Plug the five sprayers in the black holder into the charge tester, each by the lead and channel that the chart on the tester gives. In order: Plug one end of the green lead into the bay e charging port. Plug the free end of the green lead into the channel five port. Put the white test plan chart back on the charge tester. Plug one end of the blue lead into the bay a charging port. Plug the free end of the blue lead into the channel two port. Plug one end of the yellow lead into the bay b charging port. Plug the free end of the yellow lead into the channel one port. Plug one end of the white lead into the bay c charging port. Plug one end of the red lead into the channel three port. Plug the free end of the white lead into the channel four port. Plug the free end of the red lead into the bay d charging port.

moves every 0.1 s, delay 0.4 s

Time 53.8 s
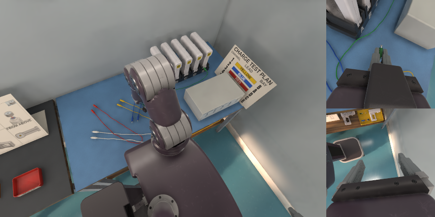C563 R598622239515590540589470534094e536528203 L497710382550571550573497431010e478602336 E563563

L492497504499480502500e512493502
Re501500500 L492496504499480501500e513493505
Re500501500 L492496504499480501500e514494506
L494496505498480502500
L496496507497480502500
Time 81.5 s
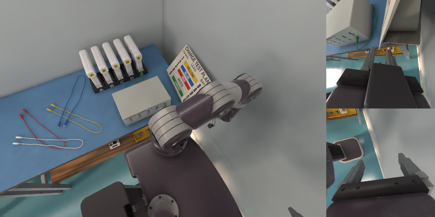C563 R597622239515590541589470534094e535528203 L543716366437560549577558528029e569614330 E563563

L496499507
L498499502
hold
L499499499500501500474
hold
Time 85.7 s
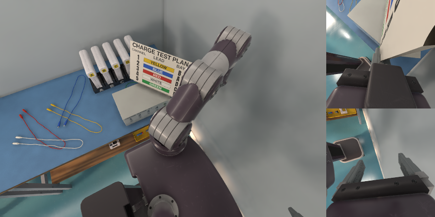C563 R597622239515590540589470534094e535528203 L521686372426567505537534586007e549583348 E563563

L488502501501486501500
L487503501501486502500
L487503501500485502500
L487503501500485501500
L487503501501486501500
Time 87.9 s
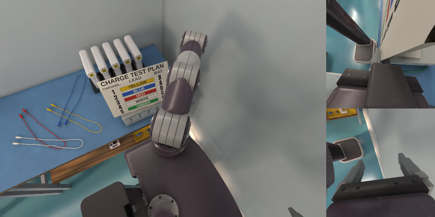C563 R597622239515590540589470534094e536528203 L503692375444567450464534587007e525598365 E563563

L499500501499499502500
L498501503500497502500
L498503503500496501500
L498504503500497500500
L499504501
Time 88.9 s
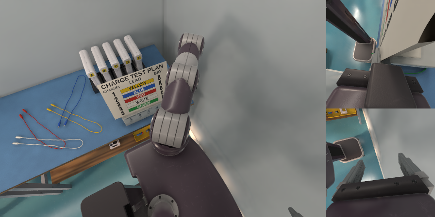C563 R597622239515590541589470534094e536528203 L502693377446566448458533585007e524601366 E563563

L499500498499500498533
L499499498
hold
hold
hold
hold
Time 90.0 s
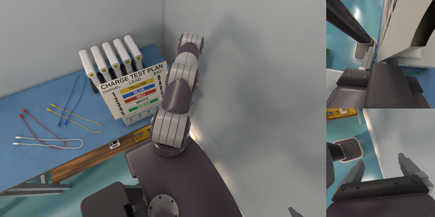C563 R597622239515590540589470534094e536528203 L503692377447566447459535584040e523600366 E563563

L498455516
L494450516
L492447517
L492446517
L492445517
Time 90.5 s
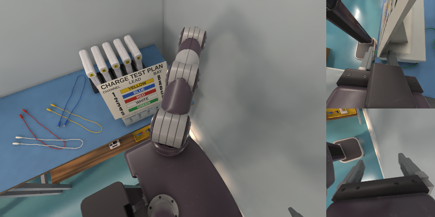C563 R597622239515590540589470534094e536528203 L505675385447567447459534585040e523592365 E563563

L491445516
L489446515
L481451509501500501500
L471459500503499501500
L460473487504499502500
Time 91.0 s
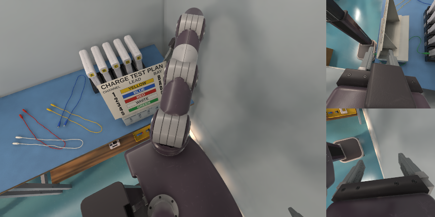C563 R597622239515590540589470534094e536528203 L500644395448567448459534585040e519581363 E563563

L454487476506500503500
L450495470506500503500
L450496470507499502500
L451497471507499502500
L451497471507500502500
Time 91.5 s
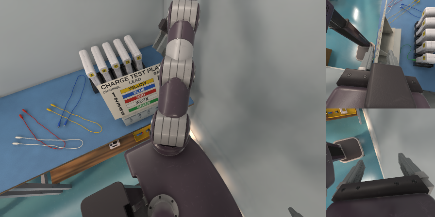C563 R598622239515590540589470534094e536528202 L484630392446569451458528586040e510565357 E563563

L451497472507500502500
L452497472507499503500
L452497471507499503500
L452497472507500502500
L453497473506500502500
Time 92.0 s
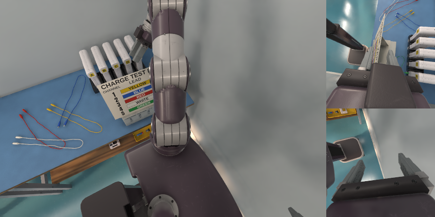C563 R598622239515590540589470534094e536528203 L458629378444572459456516588040e498549344 E563563

L457497475506500502500
L467498480505500502500
L478498486503500502500
L490499493
L498499497
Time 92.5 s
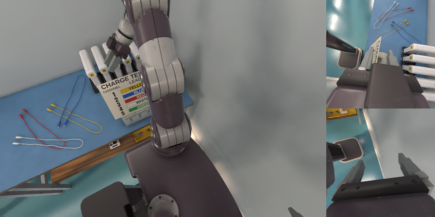C563 R598622239515590540589470534094e536528203 L432627363442575468455502589040e487542333 E563563

hold
hold
hold
hold
hold
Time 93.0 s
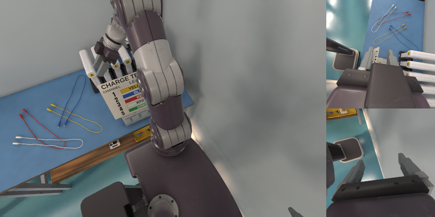C563 R598622239515590540589470534094e536528203 L427627360441574469454500589040e485541330 E563563

L501499500
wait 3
B498501500
B492505500
B483510500
B474515500
L495501499 B465520500
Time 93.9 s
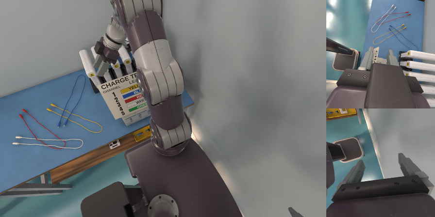C563 R597622239515590540589470534094e536528203 L427627361440574469454500589040e485541330 E563563

B457524499
B451528499
B446531500
B442533500
B440534500
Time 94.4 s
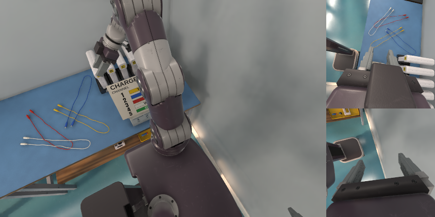C563 R597622239515590541589470534094e535528203 L427627360440574469455500589040e484541330 E563563

B440534500
B440534500
B442533499
B445531499
B451528500
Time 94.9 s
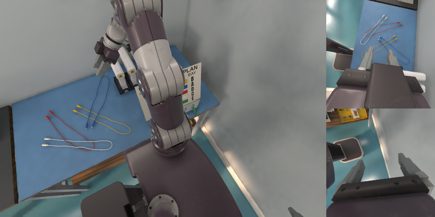C563 R598622239515590540589470534094e536528203 L427627361441574469454500589040e485541330 E563563

B457525500
B464520500
B472515500
B482510500
B491506500
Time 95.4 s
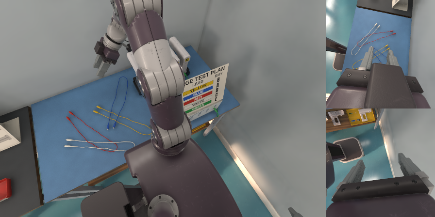C563 R598622239515590541589470534094e538528203 L428627360441574469454500589040e487541330 E563563

hold
hold
hold
hold
hold
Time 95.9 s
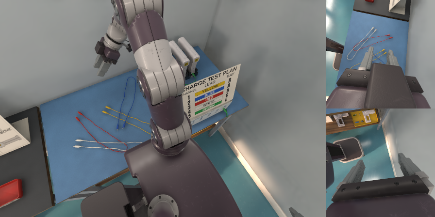C563 R598622239515590540589470534094e538528203 L428627360441574469454500589040e487541330 E563563

hold
hold
hold
L502509497501497500500
L502520494502493499503
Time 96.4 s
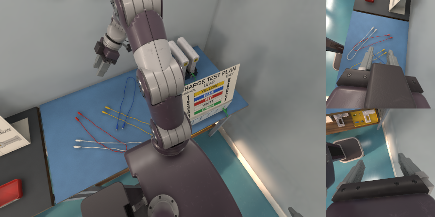C563 R598622239515590540589470534094e536528203 L427627361441574469454500589040e485541330 E563563

L503534492503489498500
L504545490503486498492
L505552489504484497500
L505554488505483497500
L505554488505483497500
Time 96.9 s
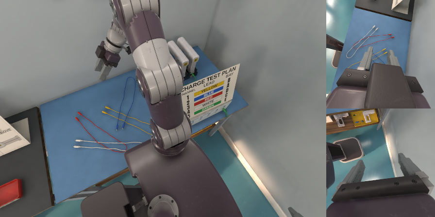C563 R597622239515590541589470534094e536528203 L428635359445576466446499584043e482545334 E563563

L505553489505483497497
L505554489505483497500
L505554489506483497500
L506554489506483497500
L506554490505483497496
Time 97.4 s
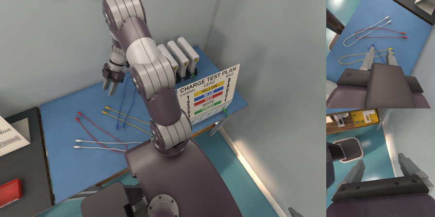C563 R598622239515590541589470534094e536528203 L430664353461581457423497564032e473560344 E563563

L505554490505483497500
L505553490506483497500
L505551491506484498500
L505547492505485498500
L504536494504489498500
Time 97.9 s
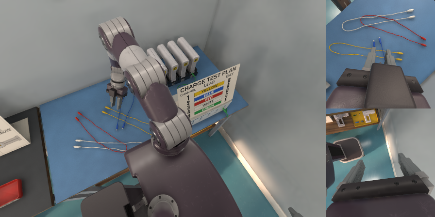C563 R598622239515590541589470534094e536528203 L432694348481587454407498536028e462582350 E563563

L502524496503493499503
L501512498
L501503499501499500495
hold
hold
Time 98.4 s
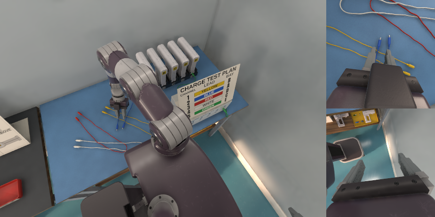C563 R598622239515590541589470534094e536528203 L434716344495590457401500513031e455600349 E563563

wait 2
L501508495500502500500
L501517491500505500497
L501523488500506500507
L501523489501506501500
L501520491501504501500
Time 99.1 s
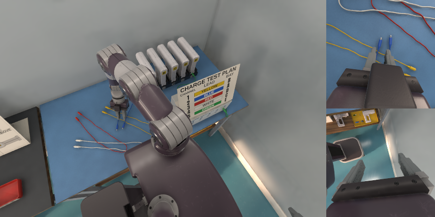C563 R598622239515590540589470534094e536528203 L434717344495591458401500512026e454601349 E563563

L501516495
L501510498500501500500
L501506499
hold
hold
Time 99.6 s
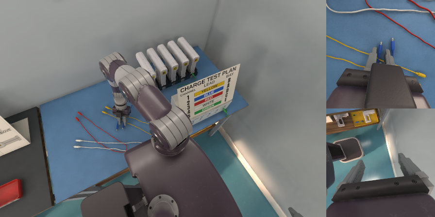C563 R598622239515590540589470534094e536528203 L434729339491591459402500520023e453611348 E563563

hold
L501501500500500500496
L501500500500500500477
hold
hold
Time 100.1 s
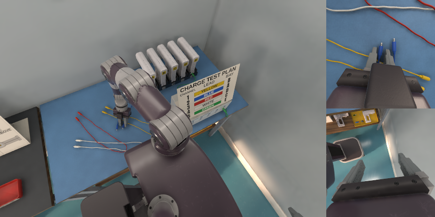C563 R597622239515590541589470534094e536528203 L434731339491591458402500521023e453613348 E563563

hold
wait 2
L502489500
L503478502
L503467506500501500500
L504464508500504500500
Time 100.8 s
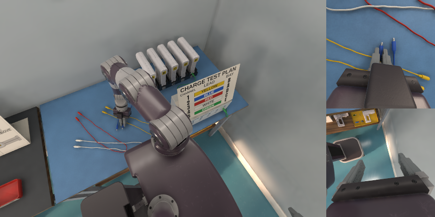C563 R598622239515590541589470534094e536528203 L434731339491591459402500521010e453612348 E563563

L508471510500510499500
L511482512500515499500
L513491514500518499500
L513495513500520499500
L512496513501520500500
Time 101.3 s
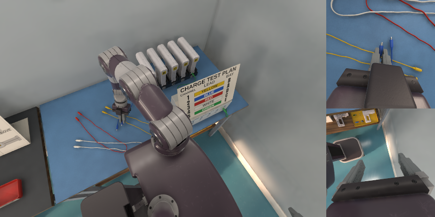C563 R598622239515590540589470534094e536528203 L435718342489591460403499525010e457598350 E563563

L512496512501520499500
L512496513501520499500
L513497513501520499500
L513497513501519499500
L513497513501519499500
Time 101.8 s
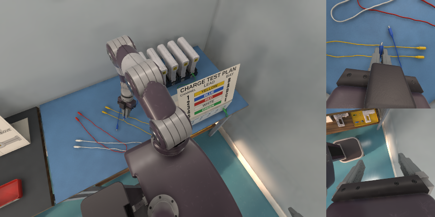C563 R598622239515590540589470534094e536528203 L442714350476591467420500560010e466594354 E563563

L512496513501520500500
L513496513501520500500
L514496513500519499500
L514497514500519499500
L513497514501520499500
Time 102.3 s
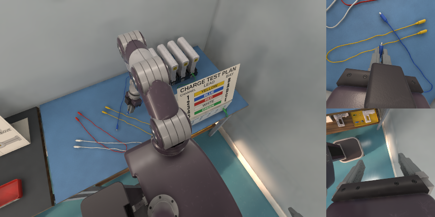C563 R598622239515590540589470534094e536528203 L448713357468592477443501582010e475591357 E563563

L514496514501520499500
L515496514500520499500
L515497514500520499500
L515497515500520499500
L515496515500520499500
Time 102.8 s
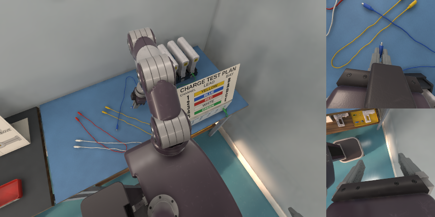C563 R598622239515590540589470534094e536528203 L455711364462592491476500597010e482589357 E563563

L515496514500519499500
L515497514500519499500
L514497514500520499500
L515496514500520499500
L515496513500520499500
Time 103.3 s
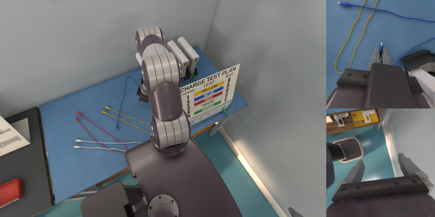C563 R598622239515590540589470534094e536528203 L463709372463593504513501599010e489588357 E563563

L515497513500520499500
L515497513500520498500
L515496513500519498500
L516496514500519499500
L516497513500520499500
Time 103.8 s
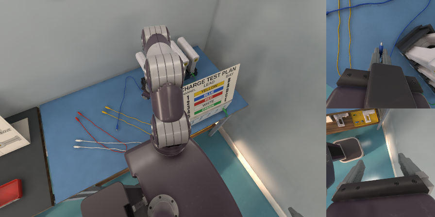C563 R598622239515590540589470534094e536528203 L471708381468593518551501586010e493586356 E563563

L516496513500520499500
L515498513500520499500
L507508507500517499500
L497519500500513498500
L491521496500507499500
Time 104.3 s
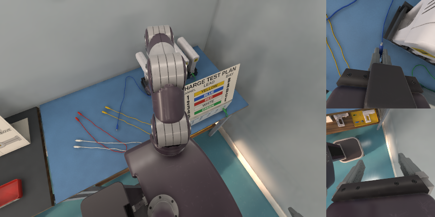C563 R597622239515590540589470534094e536528203 L479707387477594526576501565010e495585354 E563563

L490517493
L493509495500500500500
hold
hold
hold
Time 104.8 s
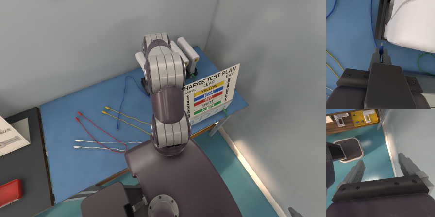C563 R598622239515590540589470534094e536528203 L479714389485594530589500546010e492594352 E563563

hold
hold
hold
L500499500
hold
hold
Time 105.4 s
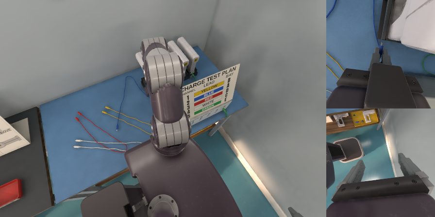C563 R598622239515590540589470534094e536528203 L478715388485594530589500546010e491594352 E563563

hold
L505503503502500501500
L510507507504500502500
L513508509505500503500
L513508509505500503500
L510507509505500502500
L507505508504500501500
L503502506
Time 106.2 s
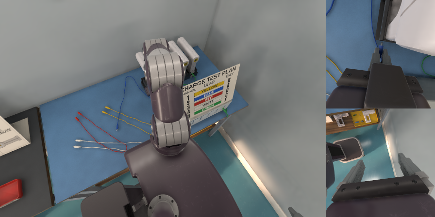C563 R598622239515590540589470534094e536528203 L480718391483593533589500546010e495598353 E563563

L500499504
L498499503
L497499504
hold
hold
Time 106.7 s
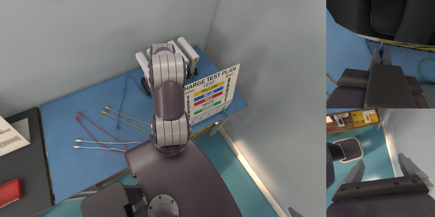C563 R597622239515590540589470534094e536528203 L484721395480590538589500546010e497602354 E563563

hold
L498499504
L497499506
L496499508
L496499509
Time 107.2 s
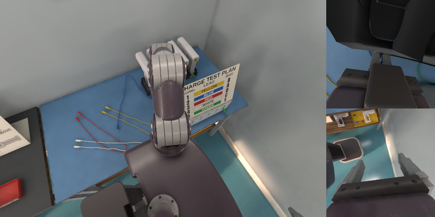C563 R597622239515590540589470534094e536528203 L483721396481591538589500546010e497602355 E563563

L497499506
hold
hold
L498499504
L499499501
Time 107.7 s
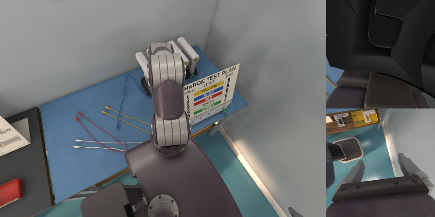C563 R597622239515590541589470534094e536528203 L482721398481591537589500546010e496602356 E563563

L500499500
L501499499
hold
hold
hold
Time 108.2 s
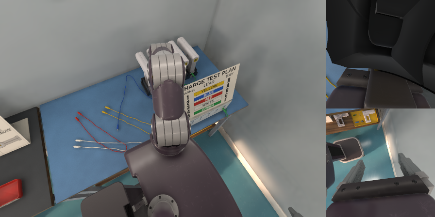C563 R597622239515590540589470534094e536528203 L482721397481591538589500546010e496602355 E563563

hold
L501498498
hold
hold
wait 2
L501499499500500500515
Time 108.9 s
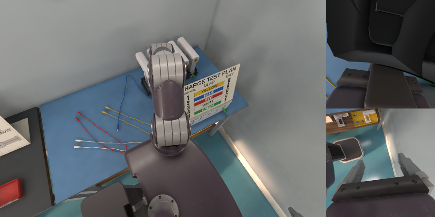C563 R598622239515590540589470534094e536528203 L483721396480590538589500546010e497602355 E563563

L501499499500500500506
hold
L500499499
hold
hold
hold
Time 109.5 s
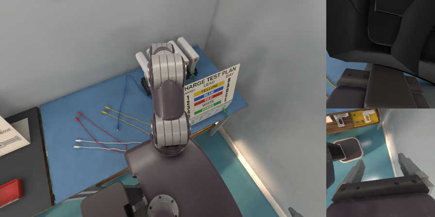C563 R598622239515590540589470534094e536528203 L483721396480590538589500546016e497602355 E563563

L502491496498500499500
L502482492496500498500
L496475488496500498500
L488472484496500498500
L475473479496500498500
L463477475497500499500
Re500500501 L455487472498498499500e469489474
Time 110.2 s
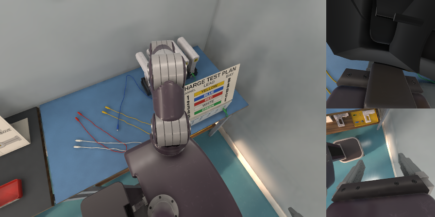C563 R598622239515590540589470534094e536528203 L483716394482592535589500546016e496595354 E563563

L453496472499495500500
L462501477500490502500
L473502482500484503500
L482502485500481503500
L488502488500480503500
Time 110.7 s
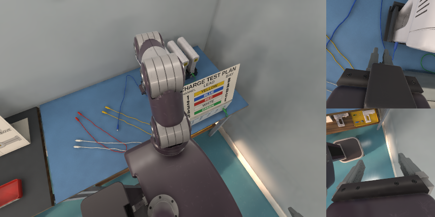C563 R598622239515590540589470534094e536528203 L466706383484594531588499547016e483586343 E563563

L490502489501480503500
L490502489501480502500
L490501489501480502500
L490501490500481503500
L491501490500481503500
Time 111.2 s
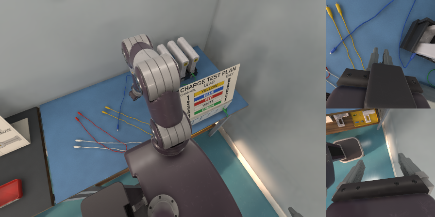C563 R598622239515590540589470534094e536528203 L454707375471593524568502574016e479586345 E563563

L491502490501480503500
L491502490501480503500
L491501490501481502500
L492501489501481502500
L492501489500481503500
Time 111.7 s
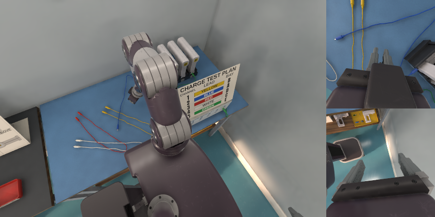C563 R598622239515590540589470534094e536528203 L449708370461591513537502593016e478588349 E563563

L492501490500481503500
L491501490501481502500
L491502489501481502500
L492502489500481502504
L492501489500481502500
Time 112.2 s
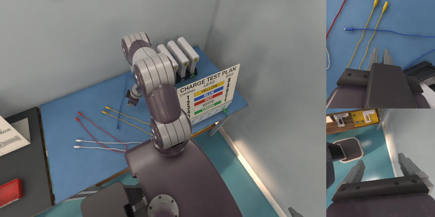C563 R598622239515590541589470534094e536528203 L444709366456590501506502600016e477590352 E563563

L492501489500481502500
L492501490499481502500
L492502490498481502500
L492502490498481502500
L492502490498481502500
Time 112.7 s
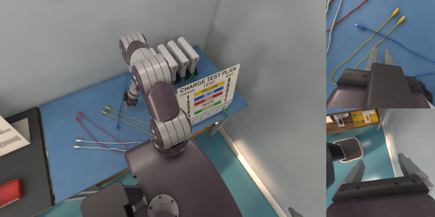C563 R598622239515590541589470534094e536528203 L439711360456588484468501595020e473593354 E563563

L493501490498481502500
L494501491498481501500
L494501491499481501500
L494502491499481502505
L493502491498481502500
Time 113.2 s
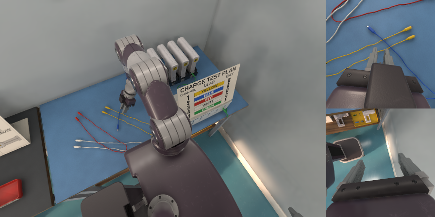C563 R598622239515590541589470534094e536528203 L435712355461587468439502580020e468597355 E563563

L494501492498481501497
L494501492498481501500
L494502491498481502500
L494502491498481502500
L494501492498481502500
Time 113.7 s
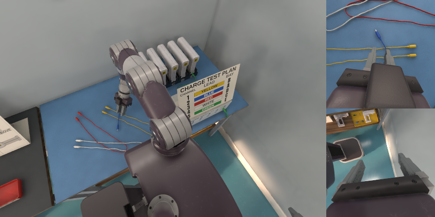C563 R598622239515590541589470534094e536528203 L431714351473585454416502554024e462602354 E563563

L494501492498481501500
L494502493499481501503
L494502493499482502500
L495502493498483502500
L497501495499487501500
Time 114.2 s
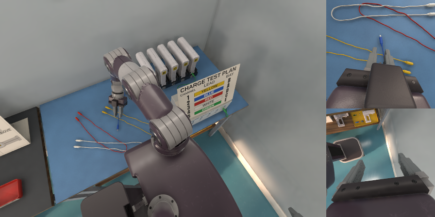C563 R598622239515590541589470534094e536528203 L427715346492582444401502517023e455609351 E563563

L498500496499491500500
L499499498
hold
hold
L501505495500501501500
